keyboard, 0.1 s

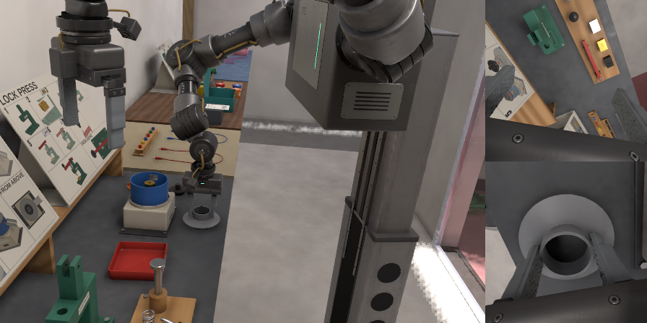R -76 653 1147, 0 100 0, -100 0 4, 53. L -200 217 603, 0 100 0, 74 0 -68, 110. Base. Camera 685, 3 39 92, 100 -7 0

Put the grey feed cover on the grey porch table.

R> z21
